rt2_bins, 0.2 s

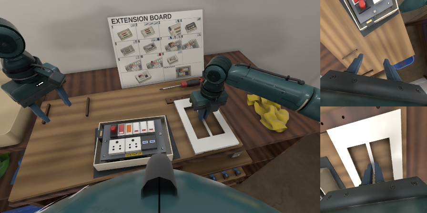R 465 -161 43, 0 0 -100, 23 -97 0, 8. L 398 297 163, -1 0 -100, -85 53 0, 60. Base. Head 0 49. Camera 108 0 507, 66 0 -75, 0 -100 0

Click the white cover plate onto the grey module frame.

0 128 128 152 128 128 128 255 128 128 128 128 128 128 117 128 128 128 128 128
